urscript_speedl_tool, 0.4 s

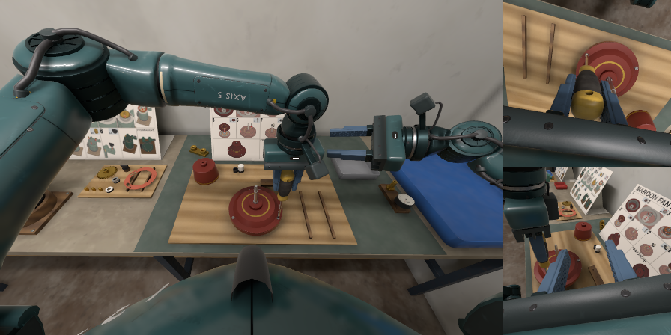R 191 247 332, -88 28 38, 29 -32 90, 50. L 80 327 273, 0 100 1, -100 0 -2, 32. Base. Head 0 45. Camera 1337, 0 70 71, 100 0 0

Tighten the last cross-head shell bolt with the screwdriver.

speedl(in_tool([0.000, 0.000, 0.000, 0.00, 0.00, 0.00]), a=5) # right
rq_move(140) # right
speedl(in_tool([0.001, 0.002, -0.027, -0.01, 0.00, 0.00]), a=5) # left
rq_move(212) # left
set_base([0.000, 0.000, 0.000])
set_head([0.00, 0.00])
